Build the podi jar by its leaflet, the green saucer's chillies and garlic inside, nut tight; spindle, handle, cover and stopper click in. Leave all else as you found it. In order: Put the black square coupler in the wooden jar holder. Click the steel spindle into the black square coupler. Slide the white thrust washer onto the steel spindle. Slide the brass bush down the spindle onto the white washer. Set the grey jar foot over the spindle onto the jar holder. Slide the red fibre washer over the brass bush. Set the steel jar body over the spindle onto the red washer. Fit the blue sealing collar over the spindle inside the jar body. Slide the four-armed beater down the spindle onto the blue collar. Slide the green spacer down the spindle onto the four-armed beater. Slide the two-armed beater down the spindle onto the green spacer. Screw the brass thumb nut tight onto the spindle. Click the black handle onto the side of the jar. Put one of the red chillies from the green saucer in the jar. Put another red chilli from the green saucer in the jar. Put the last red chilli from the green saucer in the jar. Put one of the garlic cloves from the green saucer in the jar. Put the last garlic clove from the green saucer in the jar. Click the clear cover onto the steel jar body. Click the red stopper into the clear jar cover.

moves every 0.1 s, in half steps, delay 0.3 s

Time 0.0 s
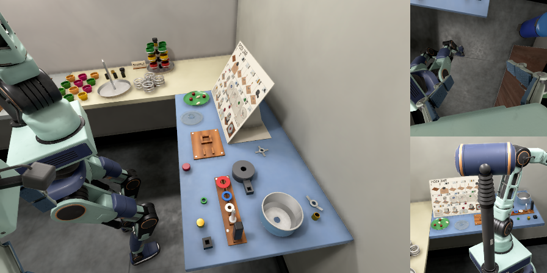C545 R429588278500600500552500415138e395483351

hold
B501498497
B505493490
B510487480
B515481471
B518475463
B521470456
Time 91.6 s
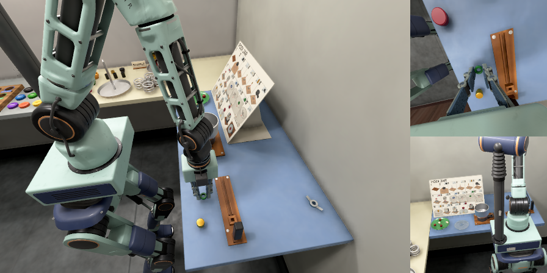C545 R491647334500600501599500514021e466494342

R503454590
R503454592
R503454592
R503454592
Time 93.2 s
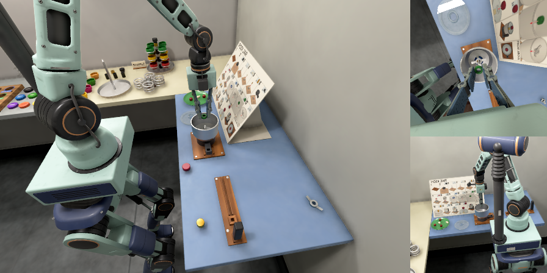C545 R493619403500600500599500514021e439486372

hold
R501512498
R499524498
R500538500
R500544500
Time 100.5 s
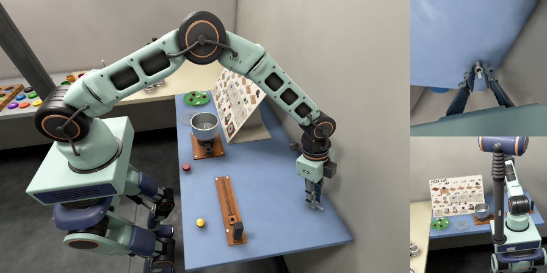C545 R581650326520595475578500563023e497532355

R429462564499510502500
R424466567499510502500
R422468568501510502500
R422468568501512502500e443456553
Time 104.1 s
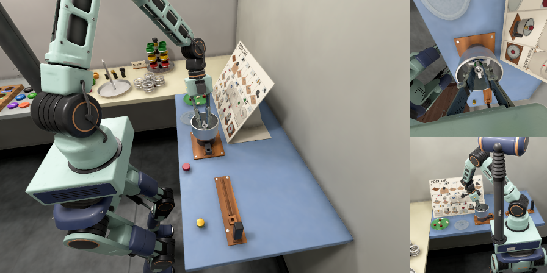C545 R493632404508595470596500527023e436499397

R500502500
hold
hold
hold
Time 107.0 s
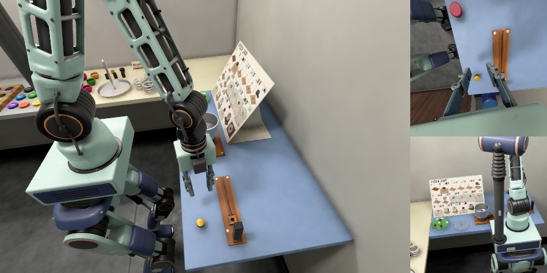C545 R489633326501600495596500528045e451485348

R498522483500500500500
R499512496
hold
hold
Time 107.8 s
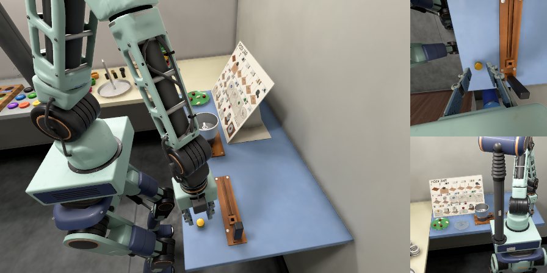C545 R489641311500600500596500528045e461491334

R500540500e524522463
R500532500e518518470
R502518501
hold
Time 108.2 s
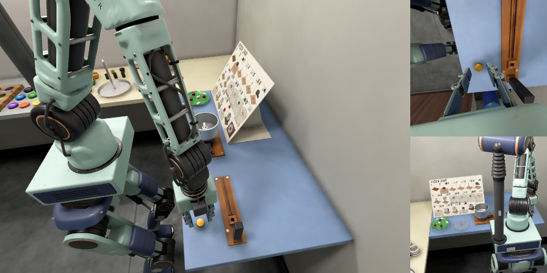C545 R488647310500600500596500528045e466495329

R500502500
R500500500500500500467
hold
hold
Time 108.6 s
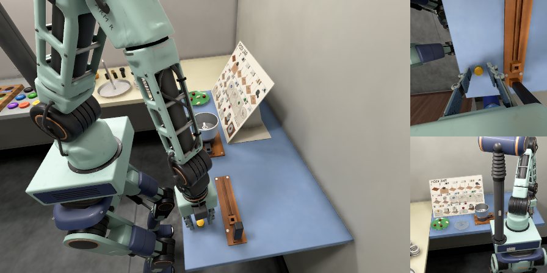C545 R489650310500600500596500528045e467497327

hold
hold
hold
hold
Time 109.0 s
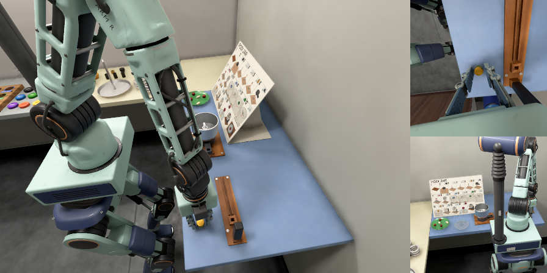C545 R489650310500600500596500528025e467497327

hold
hold
hold
R500490500500498500500
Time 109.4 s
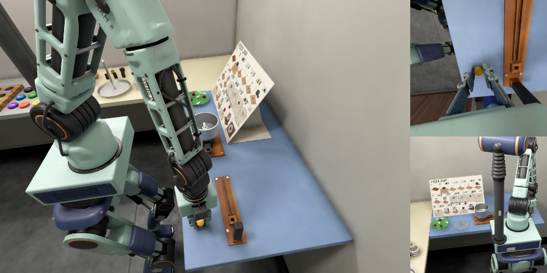C545 R489650310500600500596500528023e467497327

R499476502500494500500
R500458508500486500500
R500446516500476500500
R500444531500470500500
R501446544500468500500
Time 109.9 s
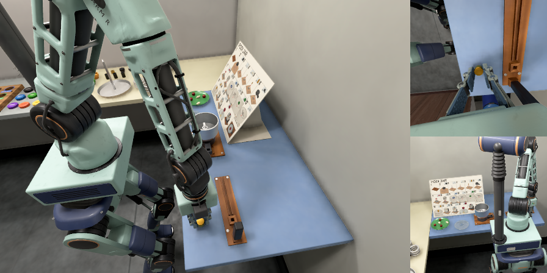C545 R489647311500600500595500531023e463493330

R503452552500464500500
R503460559499464502500
R504466565499464502500
R503472567502464501500
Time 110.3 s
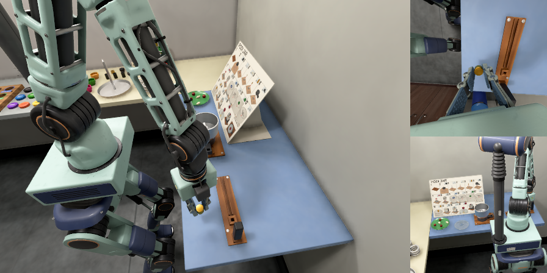C545 R489635318501600500585500552023e451486337

R505476567502466501500
R504478569502466501500
R504482571502464501500
R504484571502464499500
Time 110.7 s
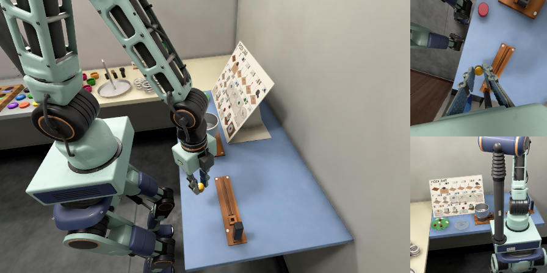C545 R490628333500600499567501574023e443483343

R504486571502464501500
R504484571500464500500
R504484571500466500500
R504484571502466501500
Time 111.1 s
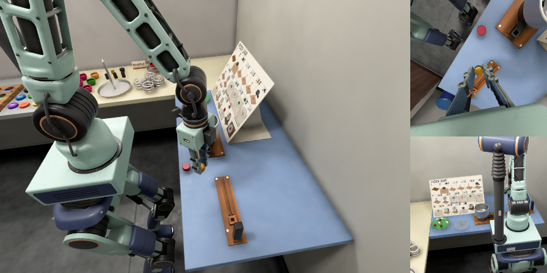C545 R490624348500600500545500589023e440481346

R504486569502466501500
R502486571502464501500
R504486571502464501500
R504486571500464500500
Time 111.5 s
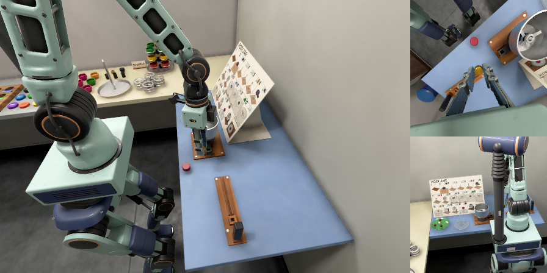C545 R491620364500600499520501598023e439481349

R504486571500466500500
R504486571502466501500
R504486569502464501500
R504488569502464501500e510506523
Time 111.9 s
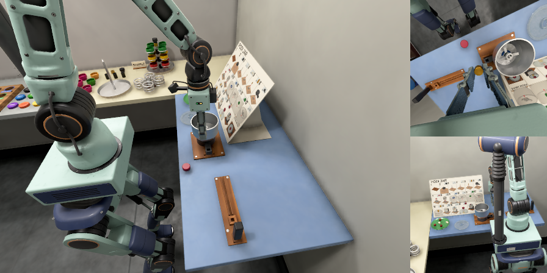C545 R492617380500600499492501600023e440482353

R503496569500468500500
R503504561501472498500
R502512540502482501500
R501516519502492501500
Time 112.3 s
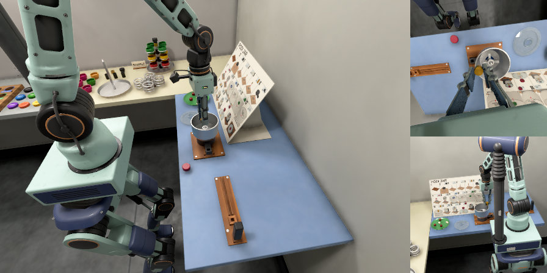C545 R493614393499600500468500595023e443483356

R500512506
hold
hold
hold
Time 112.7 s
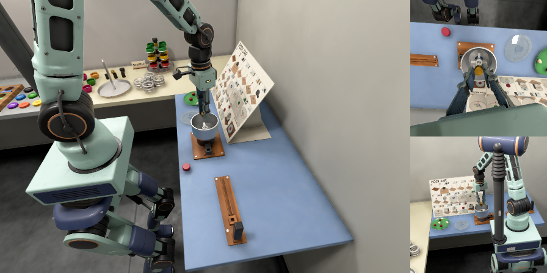C545 R494617403500600500455500589023e447485361

R501508498500498500500
R499518498
R499530498
R500536500
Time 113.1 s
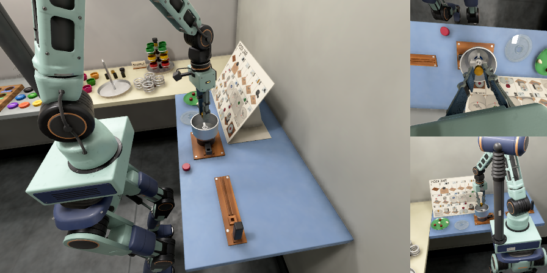C545 R494617403500600500455500589023e447486361

R500534500
R500526500
R498518499
R500514500
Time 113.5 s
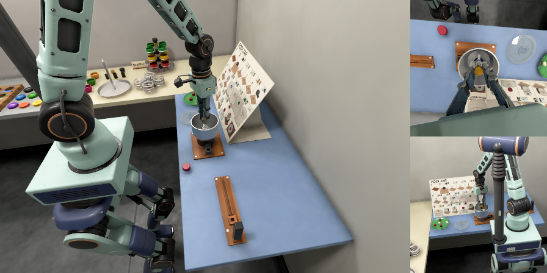C545 R493625403500600500454500589023e452488363

hold
R500502500
hold
hold
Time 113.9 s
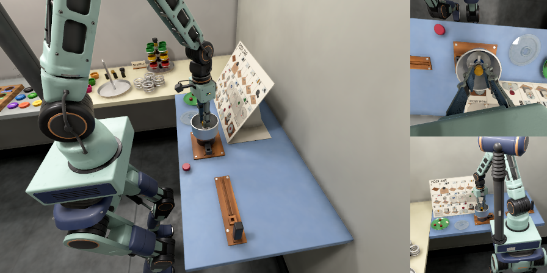C545 R493628402500600500454500589023e454489364

R500500500500526500500
R500500500500554500500
R500500500500580500500
R499502502500598500500
R499502502500606500500e480500528
R499502502500608500500
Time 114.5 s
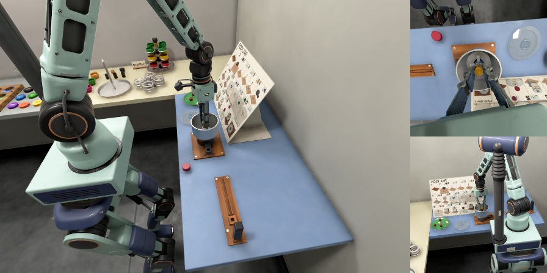C545 R493628402500600500481500598023e452489366

R499502502500608500500
R499502502500608500500
R500502500500608500500
R500502500500608500500
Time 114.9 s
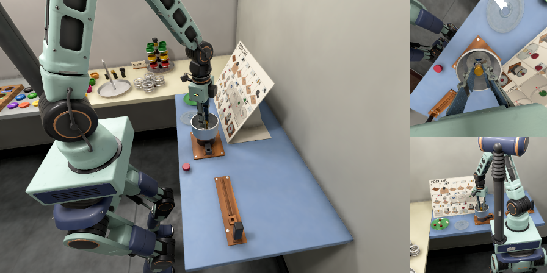C545 R493628403500600500558500581023e448489372

R500502500500608500500e483504526
R499502502500610500500
R499502502500608500500
R500502500502608501500
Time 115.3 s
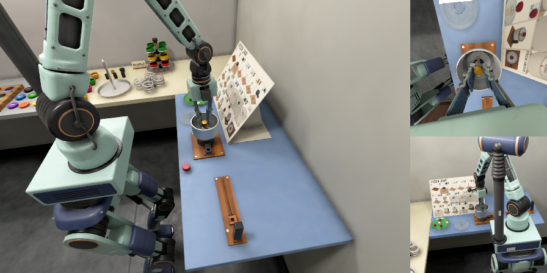C545 R493628403500600500597500523023e446489375

R500502500502608501500e482506528
R499502502500608500500
R499502502500608500500
R500502500502608501500
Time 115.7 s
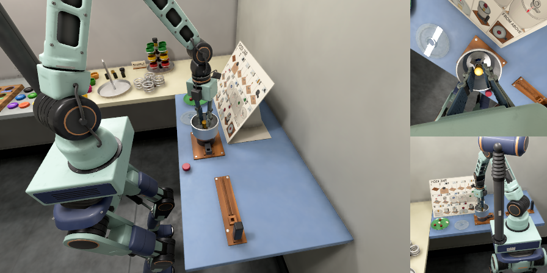C545 R494628403500600500576500435023e441491382

R498502499502608501500
R498502499500608500500e477514533
R498502499500608500500
R500502500500608500500
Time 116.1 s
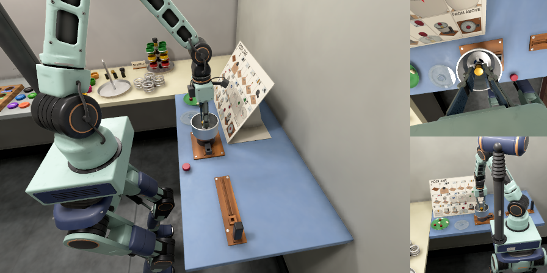C545 R494628403500600500513500401023e438492387

R500502500500608500500
R500502500500610500500e475522539
R498502499500606500500
R498502499500608500500
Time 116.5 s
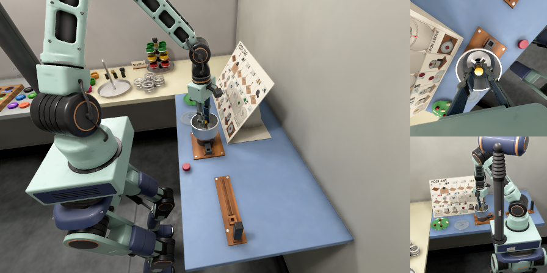C545 R494628403500600500437500423023e433495393

R498502499500610500500e473530538
R498502499500610500500
R498502499500608500500
R500502500500606500500e477536539
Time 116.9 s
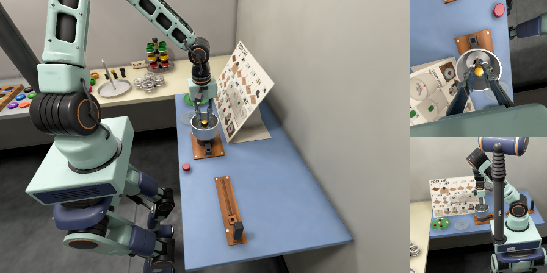C545 R494628402500600500400500505023e426501403

R499502502499590502500
R498502501499570502500
R498502501500540500500
hold
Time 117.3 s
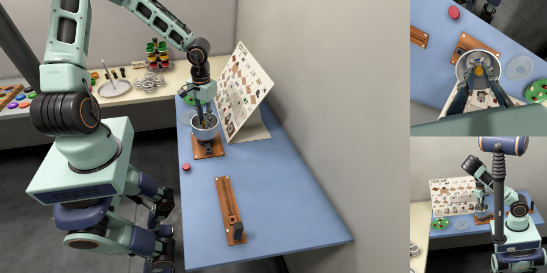C545 R494628402500600500428500570023e422507409

hold
hold
R500502500499474502513
R502502501499446502500
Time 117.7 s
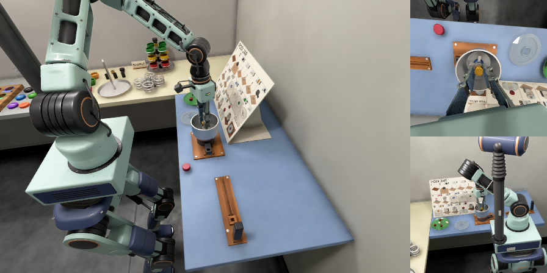C545 R493628403501600500455501589023e420510412

R502502499500420500500e519476476
R502498499502402501500
R500498500500392500500
R502498501500390500500
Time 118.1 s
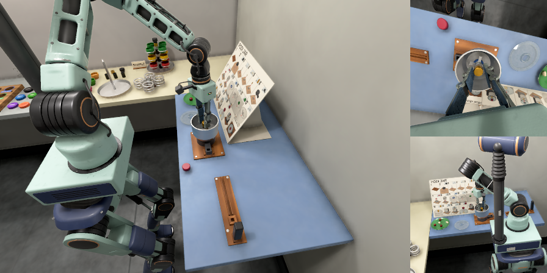C545 R493629403500600499438501579033e422508411

R500500500500390500500e524474465
R500500500500390500500
R498500499500392500500
R500498500500392500500
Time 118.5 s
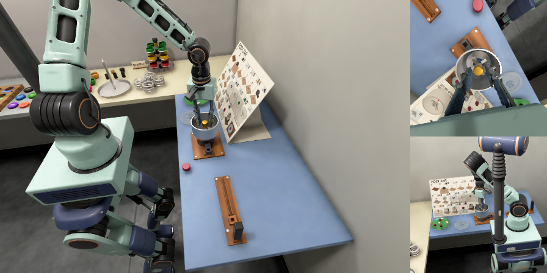C545 R494628403500600500400500502037e428500401

R502500499500392500500
R502500501500394500500e522486473
R500500500500392500500
R498500499500392500500
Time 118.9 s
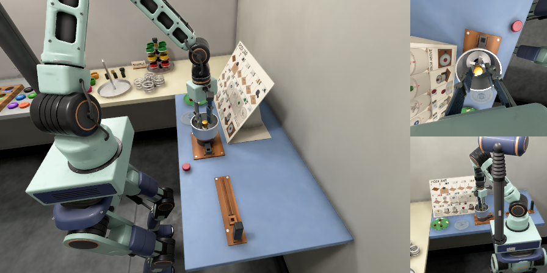C545 R494628403500600500431500428037e434495393

R500498500500392500500
R500498500500390500500
R500500500500392500500
R500500500500394500500e516496479
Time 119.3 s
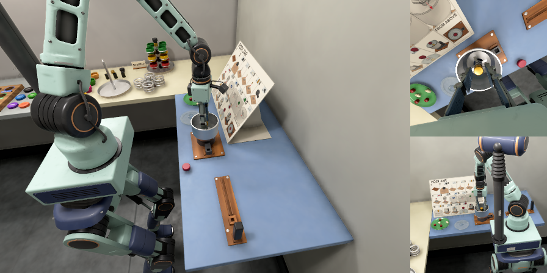C545 R494629403500600500495500400037e437493388

R500500500498392499500
R500500500498392499500
R501500498500394500500
R501500498500392500500
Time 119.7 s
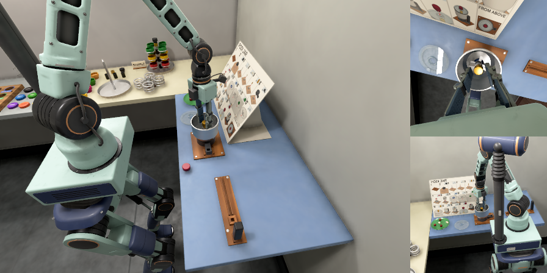C545 R494628403500600500578500437037e442490381

R500500500500394500500
R499500502500392500500
R500500500500394500500e513498483
R501500498500392500500
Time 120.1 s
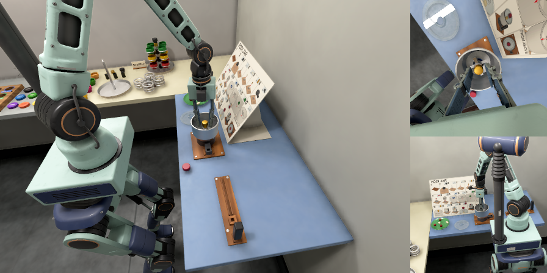C545 R494628402500600500599500515037e446489375

R500500500500394500500
R500500500500394500500
R500500500500412500500
R500500500500432500500
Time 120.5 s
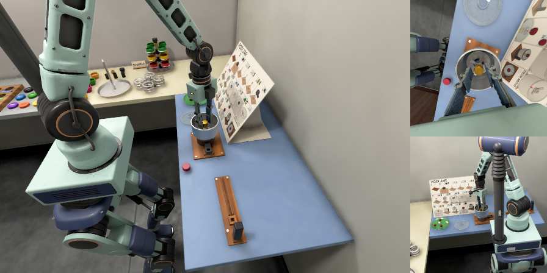C545 R494628403500600500557500582037e450489370

R500500500500470500500
R500500500500510500476
R500500500500544500500
R500500500500566500500
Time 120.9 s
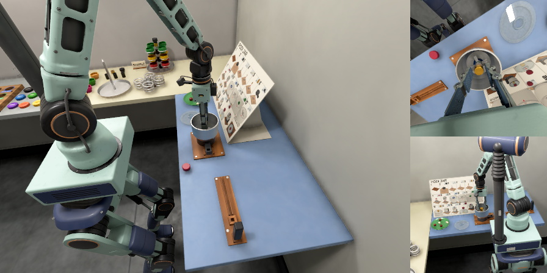C545 R494628403500600500501500600037e452489367

R500500500500588500500e483500525
R500500500500600500500
R499500502500606500500
R500500500500606500500
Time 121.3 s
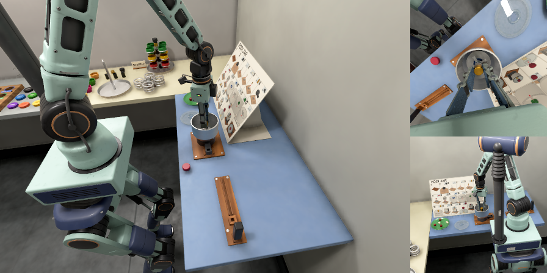C545 R494628402500600500537500593024e450489370

R500500500500606500500
R500500500500604500500
R500500500500604500500e479504525
R500500500500608500500
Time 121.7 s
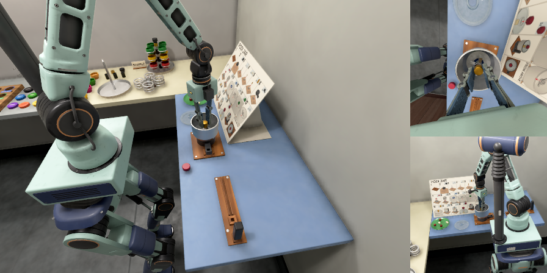C545 R494628403500600500593500537023e447489375

R500500500500608500500
R500500500500604500500
R500500500500606500500
R500500500500606500500e477508531
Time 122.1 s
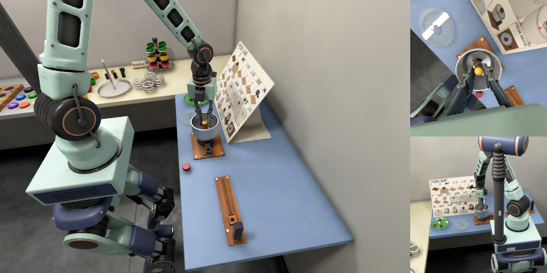C545 R494628403500600500591500458023e443490380

R500500500500606500500
R500500500498606499500
R498500499498604499500
R498500499500606500500
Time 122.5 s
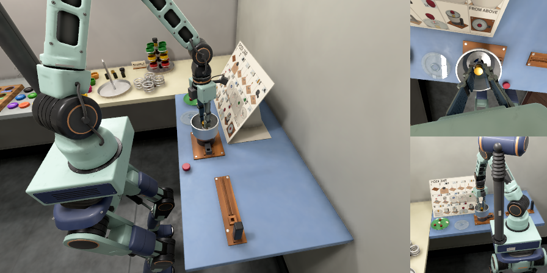C545 R494628403500600501532501405023e438492386

R498500499500606500500e476516535
R500500500499606502500
R500500500499604502500
R498500499500606500500
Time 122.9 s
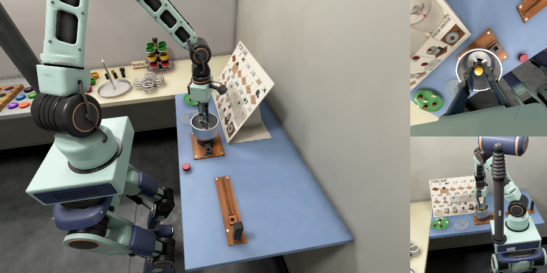C545 R494628403500600500463500407023e435494390

R498500499500606500500e473524538
R498500499499608502500
R498500499499604502500
R498500499499606502500
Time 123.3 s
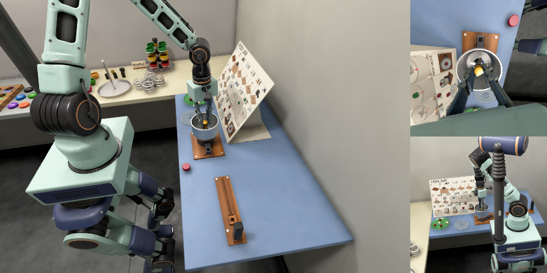C545 R494629403501600501404501473023e428499400

R498500499499606502500e475536539
R500500500499606502500
R500500500498606501500
R500500500499602502500
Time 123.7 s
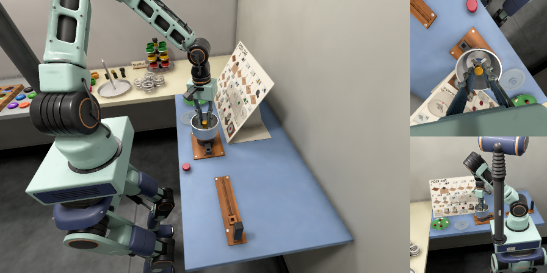C545 R494629402500600501414500551023e424506408

R498500499500588500500e482532528
R498500499500570500500
R499500502500540500500
hold
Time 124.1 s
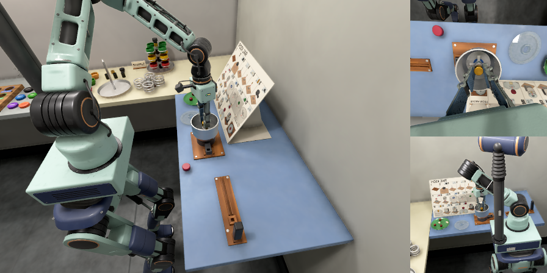C545 R494629402500600500467500594023e421511413

hold
R500500500
hold
R500500500500488500513
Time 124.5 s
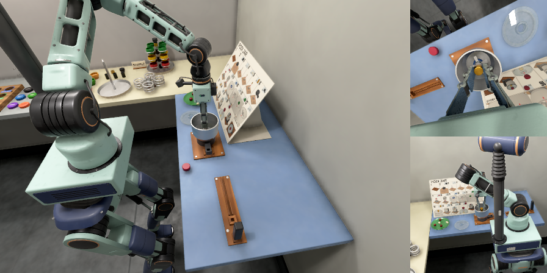C545 R494629403500600500500500600023e418515417

R500500500500464500500
R500500500500438500500
R501500498500414500500
R500500500500402500500e517470474
R500500500500400500500
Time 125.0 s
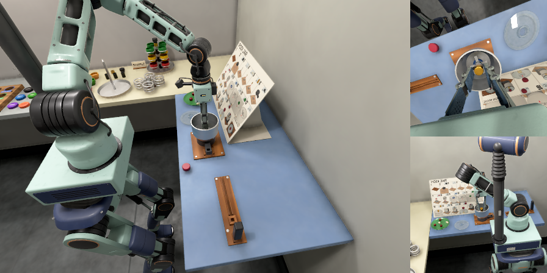C545 R494629403500600500481500598037e420512414

R500500500500398500500
R502498499500396500500
R502498501500398500500
R500500500500400500500e518476470
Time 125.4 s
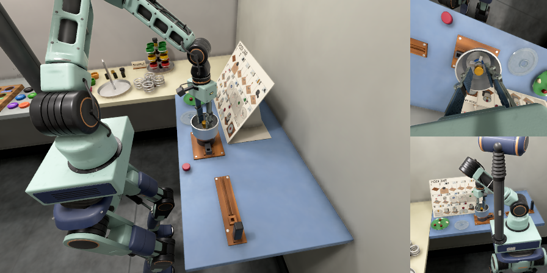C545 R494629403500600500420500560037e424505408

R500500500500398500500
R498500499500398500500
R500500500500398500500
R500500500500398500500
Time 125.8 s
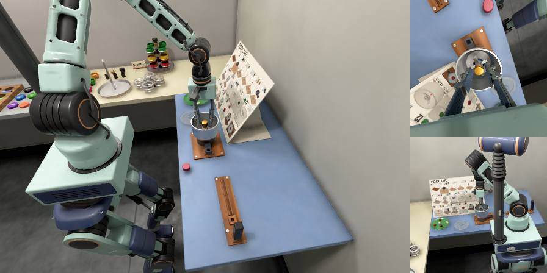C545 R494629403500600500400500496037e428500402

R500500500500400500500
R501500498500398500500e517488474
R500500500500398500500
R500500500500400500500
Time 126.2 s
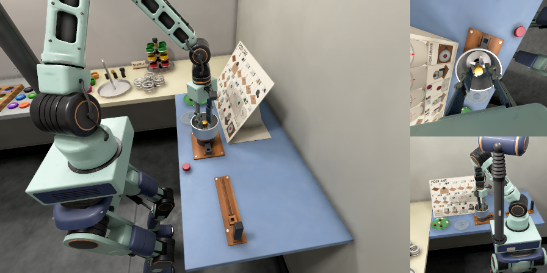C545 R494629403500600500439500421037e434495392

R500498500500398500500
R500500500500400500500
R500500500500398500500
R500500500500398500500
